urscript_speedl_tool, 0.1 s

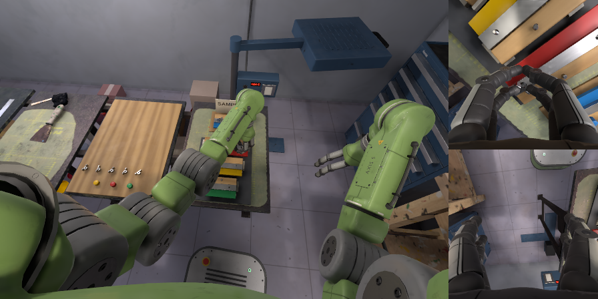R 373 576 273, 0 100 0, -99 0 17, 126, tips 18 -74 147, 18 74 147, -18 74 147, -18 -74 147. L 66 727 464, -7 99 -7, -73 0 69, 0, tips 19 5 146, 18 -8 146, -18 -12 146, -18 14 147. Base. Camera 780, 0 85 53, 100 0 0

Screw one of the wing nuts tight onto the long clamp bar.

speedl(in_tool([0.000, 0.000, 0.000, 0.00, 0.00, 0.00]), a=5) # right
rq_move(0) # right
set_thumb([0.000, 0.000, 0.000]) # right
set_index([0.000, 0.000, 0.000]) # right
set_middle([0.000, 0.000, 0.000]) # right
set_ring([0.000, 0.000, 0.000]) # right
speedl(in_tool([0.000, 0.000, 0.000, -0.04, 0.00, 0.41]), a=5) # left
rq_move(255) # left
set_thumb([0.000, 0.000, 0.000]) # left
set_index([0.000, 0.000, 0.000]) # left
set_middle([0.000, 0.000, 0.000]) # left
set_ring([0.000, 0.000, 0.000]) # left
set_base([0.000, 0.000, 0.00])
